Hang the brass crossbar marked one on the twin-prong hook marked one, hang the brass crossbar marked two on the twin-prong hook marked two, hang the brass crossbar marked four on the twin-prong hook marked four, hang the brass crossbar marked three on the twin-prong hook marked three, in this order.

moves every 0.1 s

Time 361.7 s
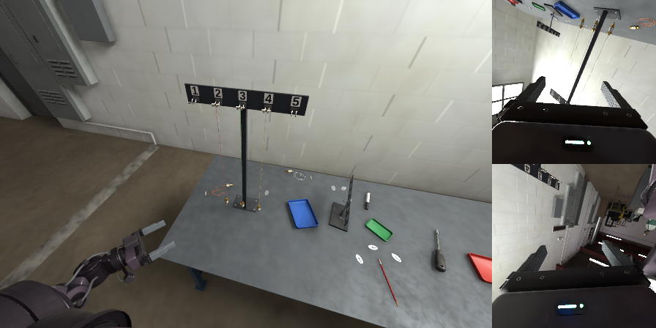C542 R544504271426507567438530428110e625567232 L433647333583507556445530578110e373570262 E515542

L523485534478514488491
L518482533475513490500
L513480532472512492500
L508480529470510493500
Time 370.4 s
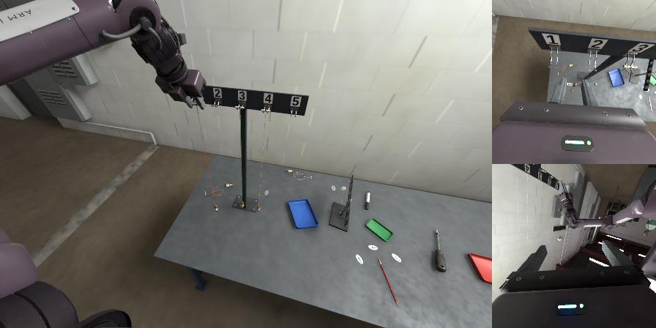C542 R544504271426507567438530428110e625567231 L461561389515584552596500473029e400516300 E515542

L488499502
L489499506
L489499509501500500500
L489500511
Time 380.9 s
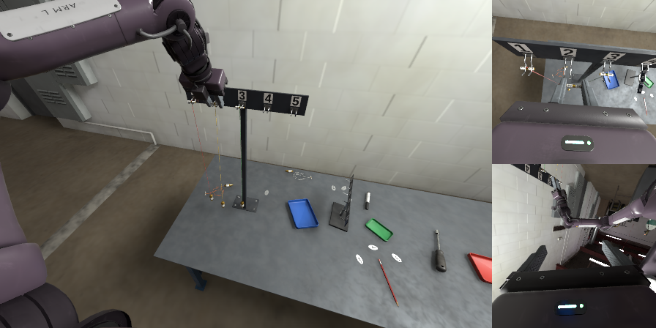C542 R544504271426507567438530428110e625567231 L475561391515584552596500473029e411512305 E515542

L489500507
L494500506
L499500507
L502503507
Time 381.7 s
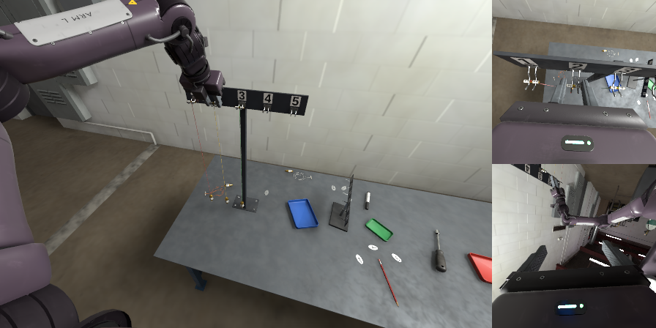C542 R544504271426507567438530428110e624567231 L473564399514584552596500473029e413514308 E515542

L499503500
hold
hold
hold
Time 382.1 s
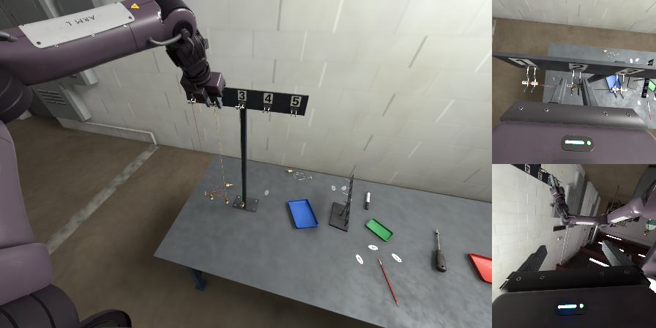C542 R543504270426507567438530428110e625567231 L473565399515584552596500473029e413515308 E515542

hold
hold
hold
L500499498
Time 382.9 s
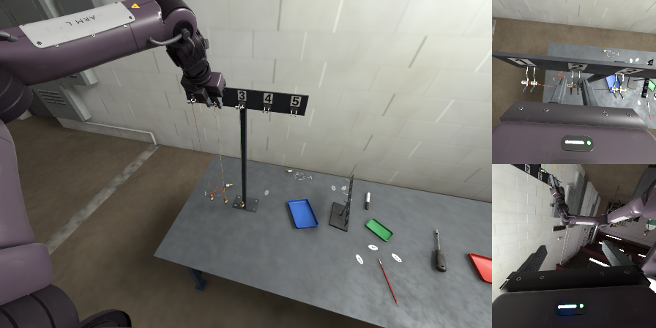C542 R544504271426507567438530428110e624567231 L473565399515584552596500473029e413515308 E515542

hold
hold
hold
hold
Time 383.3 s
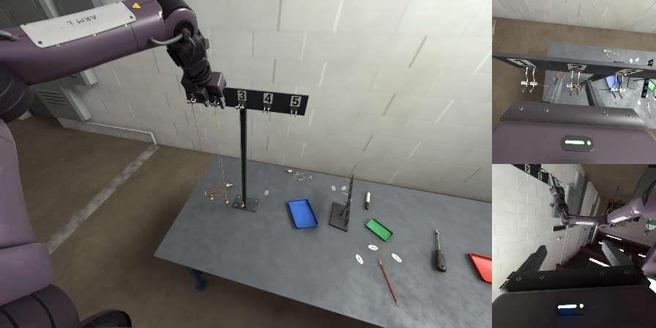C542 R544504271426507567438530428110e624567231 L474565399514584552596500473046e414515308 E515542

hold
hold
hold
L498496496500500500512
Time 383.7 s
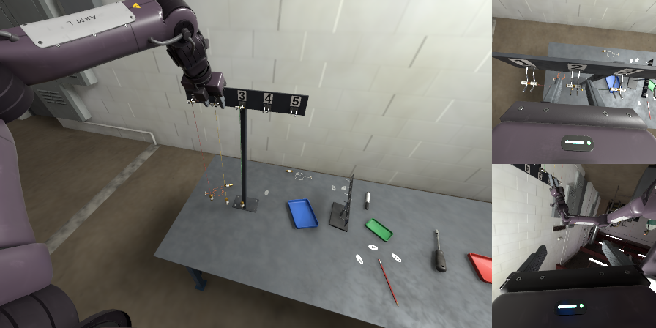C542 R544504271426507567438530428110e625567231 L474565399514584552596500473046e414515308 E515542

L497492492
L497487487
L498484483e497492493
L504486485
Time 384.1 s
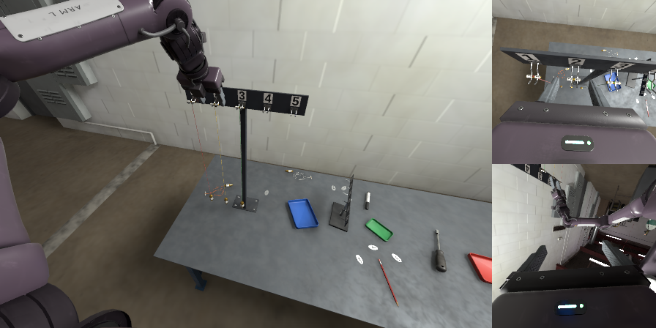C542 R543504271426507567438530428110e625567231 L473560394515584552596500473058e411513305 E515542

L513490488
L525496491
L533500494
L534501495
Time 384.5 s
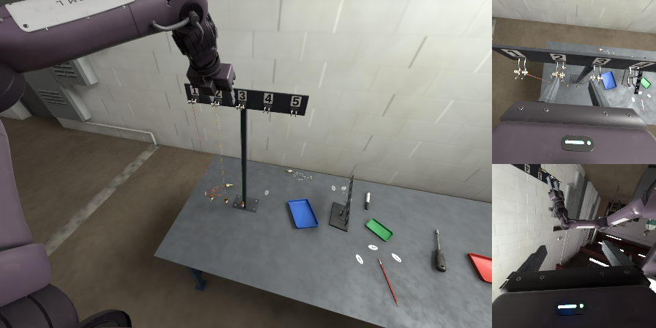C542 R544504271426507567438530428110e625567231 L483558391514584552596500473058e417510307 E515542

L530499494e522494505
L520499494
L510499495
L503499497
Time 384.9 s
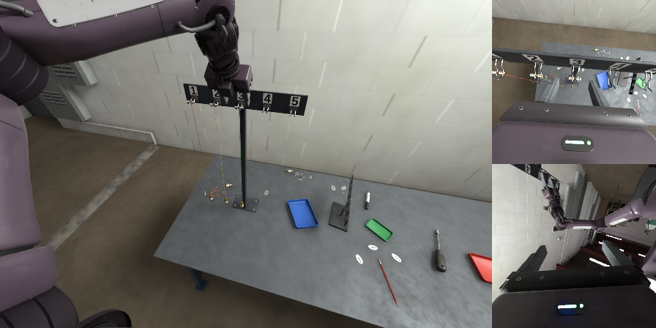C542 R543504270426507567438530428110e624567231 L492558389514584552596500473058e423508308 E515542

hold
hold
hold
L500503501500500500495
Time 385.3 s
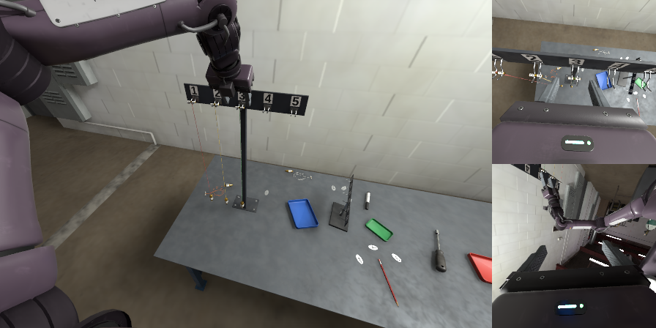C542 R544504271426507567438530428110e624567231 L493558389514584552596500473058e424508308 E515542

L500507503500500500489
L500512506
L501515508500500500489
L501513507
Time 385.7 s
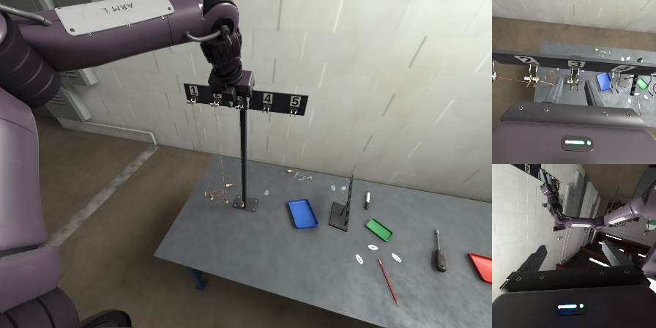C542 R544504271426507567438530428110e624567231 L494563392514584552596500473042e425511311 E515542

L500509504
L499503501
L499500499
L499499499500500499478
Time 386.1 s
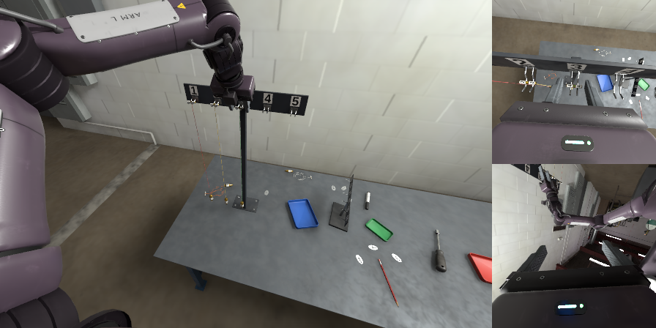C542 R543504270426507567438530428110e624567231 L494565393514584552596500473042e426512311 E515542

hold
L498500499500500500500
hold
L498499499
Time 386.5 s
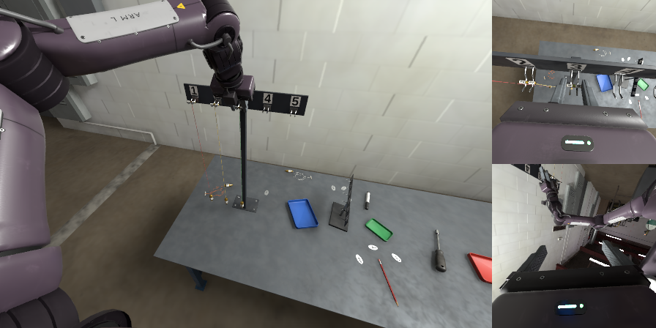C542 R544504271426507567438530428110e624567231 L494565393515584552596500473029e426512311 E515542

L499495499
L499491499
L499489498
L498490498
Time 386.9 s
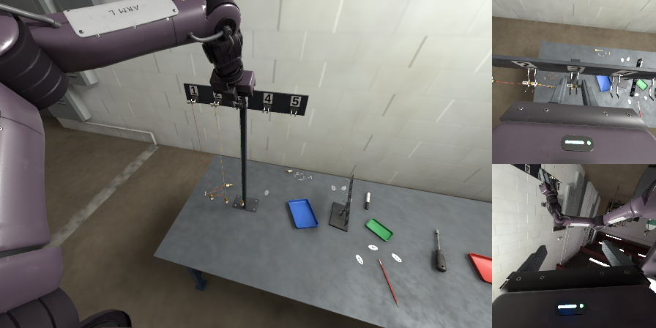C542 R543504271426507567438530428110e624567231 L494562393515584552596500473029e426511311 E515542

L498493498
hold
hold
hold
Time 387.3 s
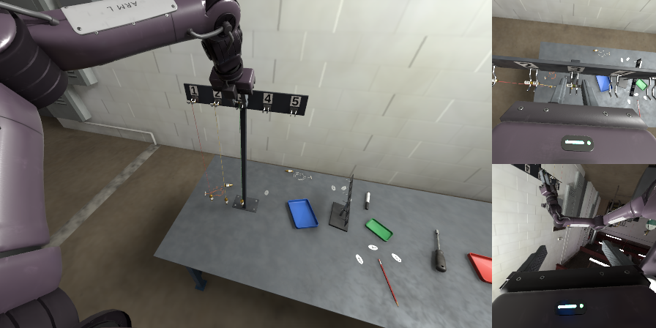C542 R543504271426507567438530428110e624567231 L494561393515584552596500473029e427510311 E515542

L499499499
L499499498
L498499494
L496498490
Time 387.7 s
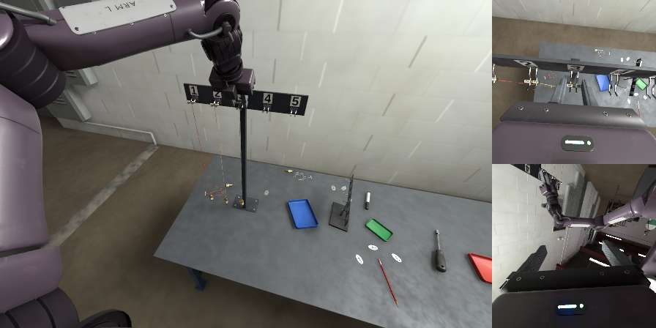C542 R543504271426507567438530428110e624567231 L494561392514584552596500473029e426510310 E515542

L495498487e494497496
L496499486e494497496
L499500486e497498498
L503499487
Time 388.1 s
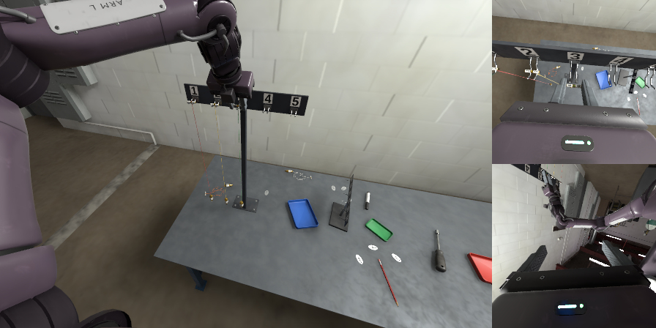C542 R544504271426507567438530428110e624567231 L493561387515584552596500473029e423509309 E515542

L507499487
L509500487
L510499487
L509499486e506494497
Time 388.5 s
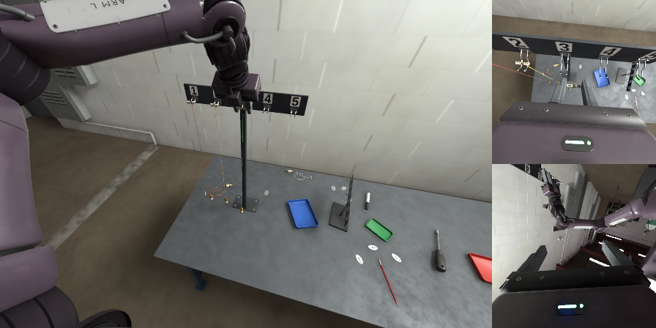C542 R544504271426507567438530428110e624567231 L498561381515584552596500473029e423508308 E515542

L509499487e507490494
L509499488e508492497
L510499492e509497501
L511499497e511499502
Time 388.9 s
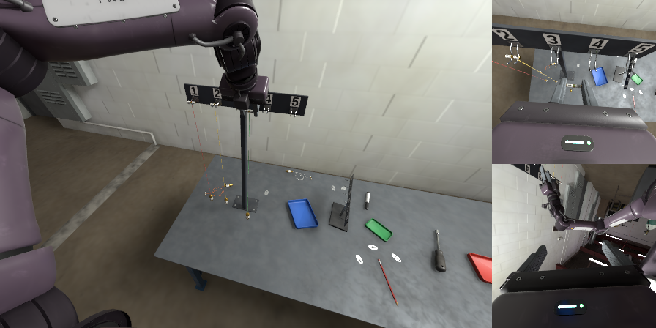C542 R544504271426507567438530428110e624567232 L502561378515584552596500473029e426505307 E515542

L512500500
L513499502
L514499504501500500500
L514499505
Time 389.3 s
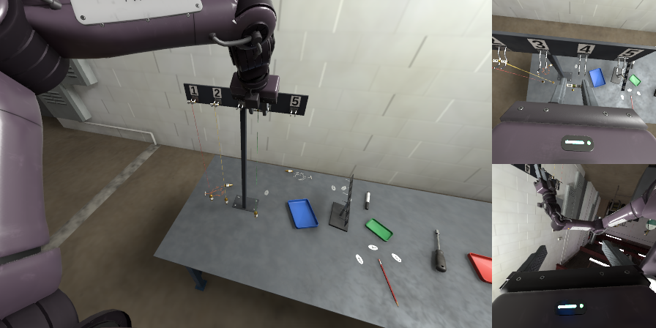C542 R544504271426507567438530428110e624567231 L509561379514584552596500473029e432505308 E515542

L512499506
L510499507
L505500508
L501501508
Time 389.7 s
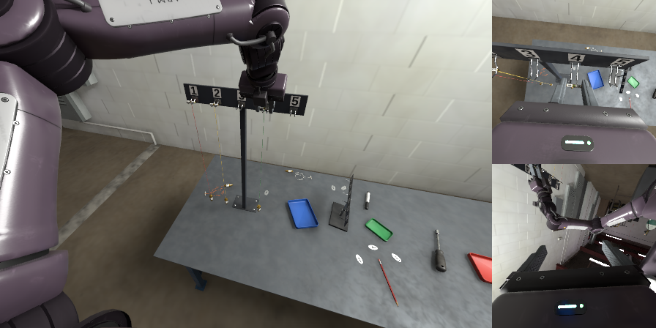C542 R543504271426507567438530428110e624567231 L513561383514584552596500473029e438505309 E515542

L500503508
L501505508
L501506507
L500506506
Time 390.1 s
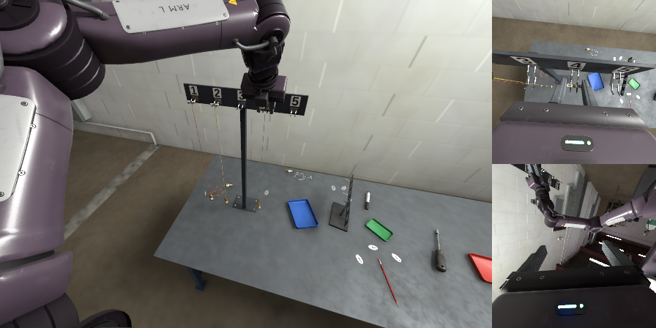C542 R543504271426507567438530428110e624567231 L514564387514584552596500473029e441507311 E515542

L500504503
L499502500
hold
hold
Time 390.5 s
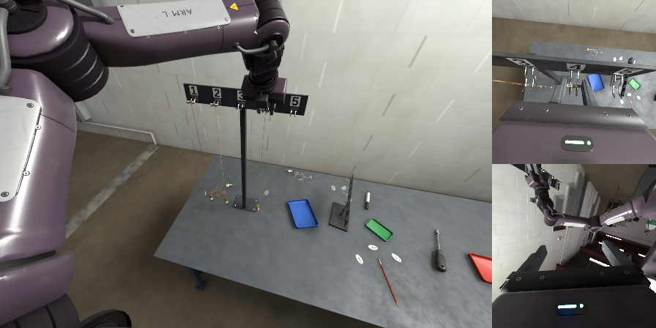C542 R543504270426507567438530428110e624567231 L514565387514584552596500473029e441508311 E515542

hold
hold
hold
hold
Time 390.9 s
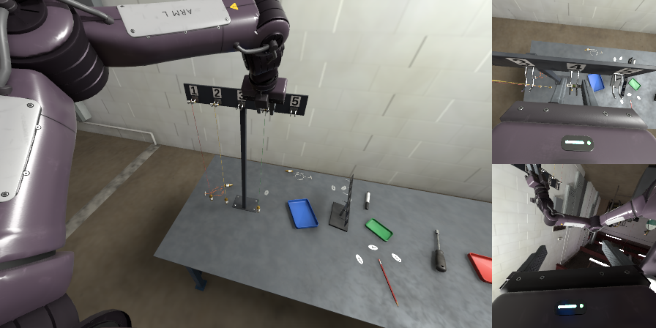C542 R543504271426507567438530428110e624567231 L514565387514584552596500473029e441508311 E515542

L497500499
hold
hold
hold
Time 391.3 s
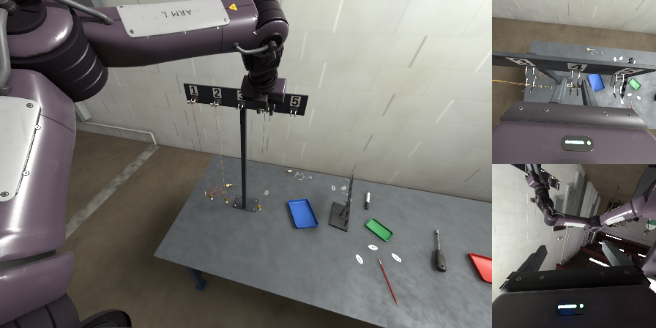C542 R543504271426507567438530428110e624567231 L514565387514584552596500473029e441508311 E515542

L498499499500500500517
hold
hold
hold
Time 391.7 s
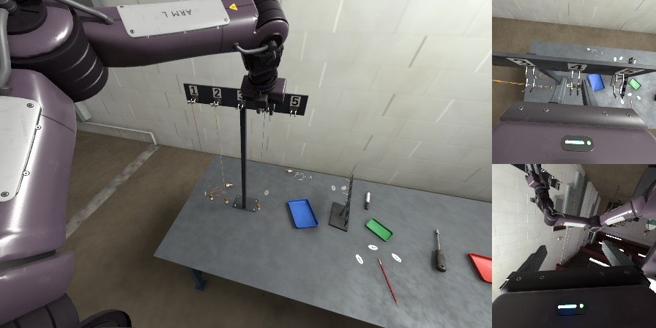C542 R543504271426507567438530428110e624567231 L514565388514584552596500473031e441508311 E515542

hold
hold
hold
hold
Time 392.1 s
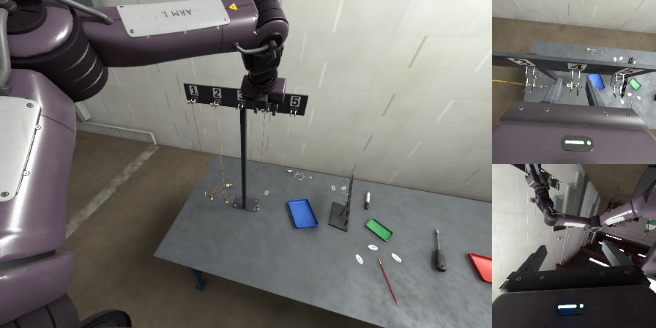C542 R543504271426507567438530428110e624567231 L514565388514584552596500473046e441508311 E515542

hold
hold
hold
hold
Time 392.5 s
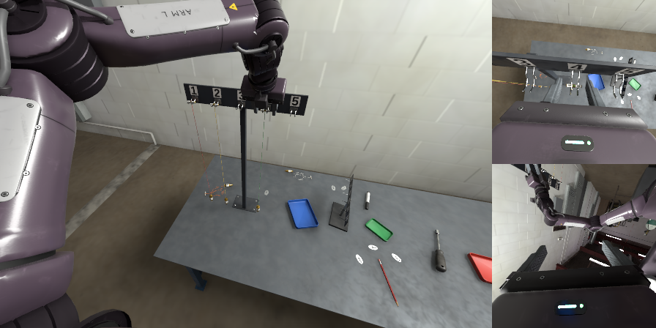C542 R543504271426507567438530428110e624567231 L514565388514584552596500473046e441508311 E515542

hold
hold
hold
hold
